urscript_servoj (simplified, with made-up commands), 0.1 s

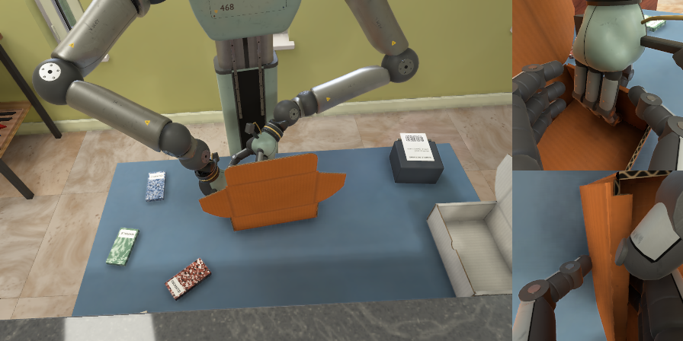R joints 68 43 -100 105 -56 -13 57, 436 -124 24, 0 28 -96, 3 96 28, 9, tips 0 -14 144, 23 12 146, 0 12 146, -23 12 146. L joints 32 35 -98 115 33 -28 104, 416 -91 107, 63 -70 -34, -78 -56 -28, 68, tips 0 43 145, 23 -43 146, 0 -43 146, -23 -43 147. Torso joints 809. Base. Camera 1023 -93 858, -64 5 -77, 15 99 -6
right: servoj([1.1933, 0.7527, -1.7367, 1.8380, -0.9756, -0.2203, 0.9958])
right: rq_move(237)
right: set_thumb([0.000, -0.014, 0.144])
right: set_index([0.023, 0.012, 0.146])
right: set_middle([0.000, 0.012, 0.146])
right: set_ring([-0.023, 0.012, 0.146])
left: servoj([0.5505, 0.6138, -1.7084, 2.0133, 0.5749, -0.4824, 1.8130])
left: rq_move(117)
left: set_thumb([0.000, 0.043, 0.145])
left: set_index([0.023, -0.043, 0.146])
left: set_middle([0.000, -0.043, 0.146])
left: set_ring([-0.023, -0.043, 0.147])
set_torso([0.809])
set_base([0.000, 0.000, 0.0000])

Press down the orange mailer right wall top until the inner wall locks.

right: servoj([1.1946, 0.7515, -1.7356, 1.8362, -0.9765, -0.2154, 0.9959])
right: rq_move(243)
right: set_thumb([0.000, -0.011, 0.143])
right: set_index([0.023, 0.010, 0.146])
right: set_ring([-0.023, 0.011, 0.146])
left: servoj([0.5379, 0.5931, -1.7238, 1.9708, 0.5998, -0.5018, 1.7461])
left: rq_move(77)
left: set_thumb([0.000, 0.062, 0.144])
left: set_ring([-0.023, -0.043, 0.146])
set_torso([0.808])
set_base([0.000, 0.000, 0.0001])
